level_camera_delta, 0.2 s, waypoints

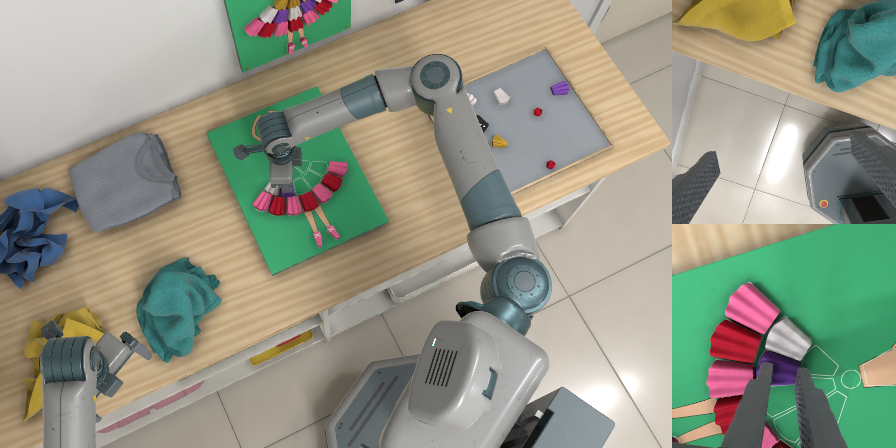R -138 1630 694, 1 100 0, -1 0 100, 23. L -414 1375 185, 0 100 0, 59 0 81, 128. Base. Camera 2479, -1 94 34, 100 1 0

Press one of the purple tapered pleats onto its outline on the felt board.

R500502500500500500484 L501499501500500500500 B500500500
